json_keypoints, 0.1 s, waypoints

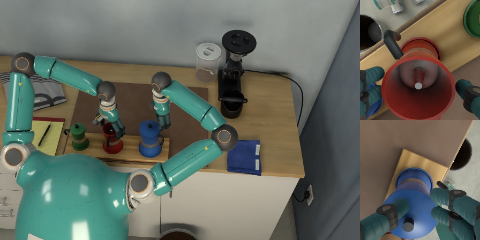R 401 -203 205, 1 0 -100, -79 -61 -1, 23, tips 0 -21 145, 12 19 146, -12 20 146. L 360 -3 137, -1 0 -100, 43 90 0, 78, tips 0 48 146, 12 -47 146, -12 -47 147. Base. Camera -628 -481 1551, 61 12 -78, 24 -97 4
{"right": {"points": [400.1, -203.4, 325.5, 417.9, -189.9, 205.6, 383.7, -216.1, 205.3], "thumb": [0.0, -20.8, 145.3], "index": [11.5, 19.2, 146.2], "middle": [-11.5, 19.6, 146.2]}, "left": {"points": [360.8, -3.4, 256.7, 381.0, 41.2, 136.7, 339.4, -47.3, 136.7], "thumb": [0.0, 48.2, 145.7], "index": [11.5, -46.7, 146.3], "middle": [-11.5, -46.8, 146.9]}, "base": [0.0, 0.0, 0.000]}

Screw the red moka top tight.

{"right": {"points": [399.2, -202.8, 325.5, 418.0, -190.0, 205.7, 382.6, -216.2, 205.4], "thumb": [0.0, -21.6, 146.0], "index": [11.5, 19.1, 146.3], "middle": [-11.5, 20.6, 146.2]}, "left": {"points": [360.4, -3.7, 258.0, 377.6, 32.7, 138.0, 342.0, -39.5, 138.0], "thumb": [0.0, 36.2, 145.7], "index": [11.5, -33.7, 147.2], "middle": [-11.5, -35.8, 146.9]}}
